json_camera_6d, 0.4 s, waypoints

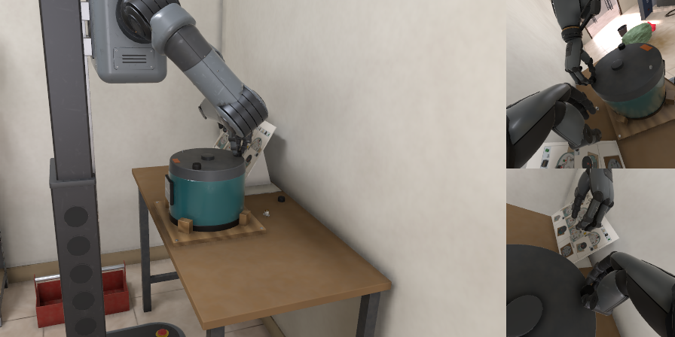R -53 -62 1529, -5 94 32, 40 -28 87, 17, tips 16 30 123, 25 63 124, 6 64 125, -14 43 56. L -105 -153 1675, -5 94 32, -52 -30 80, 29, tips 17 -24 123, 26 -70 125, 6 -69 124, -13 -40 67. Base. Camera 682, 5 -94 -33
{"right": {"position": [-0.053, -0.062, 1.529], "rotation": [-0.915, -0.177, 0.362, 0.399, -0.278, 0.874], "gripper": 0.017, "thumb": [0.016, 0.030, 0.123], "index": [0.025, 0.063, 0.124], "middle": [0.006, 0.064, 0.125], "ring": [-0.014, 0.043, 0.056]}, "left": {"position": [-0.105, -0.153, 1.675], "rotation": [-0.851, 0.132, -0.508, -0.523, -0.300, 0.798], "gripper": 0.029, "thumb": [0.017, -0.024, 0.123], "index": [0.026, -0.070, 0.125], "middle": [0.006, -0.069, 0.124], "ring": [-0.013, -0.040, 0.067]}, "base": [0.000, 0.000, 0.000]}

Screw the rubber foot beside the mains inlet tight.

{"right": {"position": [-0.053, -0.063, 1.532], "rotation": [-0.313, -0.324, 0.893, 0.949, -0.060, 0.311], "gripper": 0.003, "thumb": [0.020, 0.048, 0.117], "index": [0.024, 0.055, 0.122], "middle": [0.006, 0.054, 0.120], "ring": [-0.013, 0.042, 0.057]}, "left": {"position": [-0.106, -0.153, 1.676], "rotation": [-0.851, 0.133, -0.508, -0.523, -0.300, 0.798], "gripper": 0.029, "thumb": [0.017, -0.024, 0.123], "index": [0.026, -0.069, 0.125], "middle": [0.006, -0.069, 0.124], "ring": [-0.013, -0.040, 0.067]}, "base": [0.000, 0.000, 0.000]}
